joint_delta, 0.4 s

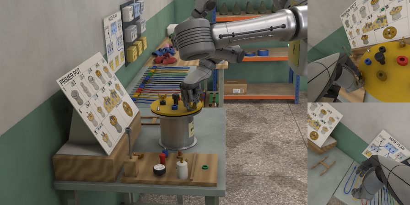R joints 71 95 -72 114 -105 52 -136, 562 -372 302, 0 0 -100, 100 1 0, 44, tips 14 20 134, 26 81 135, 7 81 136, -11 44 71. L joints 81 41 -97 138 55 -107 156, 492 105 181, -1 0 -100, -76 -65 0, 2, tips 16 -38 134, 17 -63 135, 7 -48 67, -11 -47 60. Torso joints 812. Base. Camera 365 1463 687, 18 -92 -34, -98 -17 -6

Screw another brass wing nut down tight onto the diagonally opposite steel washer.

R500502500501500499500501t500500500i500500500m500500500r500500500 L504488505504510487513503t500502500i500498500m500500500r500500500 B500500500
